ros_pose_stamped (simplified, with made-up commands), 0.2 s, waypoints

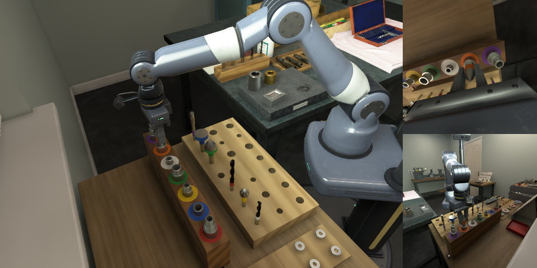R 632 152 959, 1 0 -100, 58 -81 0, 23. Base. Camera 387 722 1506, 15 -73 -67, -99 -15 -6
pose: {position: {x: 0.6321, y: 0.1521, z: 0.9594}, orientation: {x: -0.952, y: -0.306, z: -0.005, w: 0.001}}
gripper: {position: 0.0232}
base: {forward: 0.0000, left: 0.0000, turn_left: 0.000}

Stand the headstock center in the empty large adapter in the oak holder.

pose: {position: {x: 0.6316, y: 0.1517, z: 0.9475}, orientation: {x: -0.952, y: -0.306, z: -0.005, w: 0.001}}
gripper: {position: 0.0117}
base: {forward: 0.0001, left: 0.0001, turn_left: 0.000}
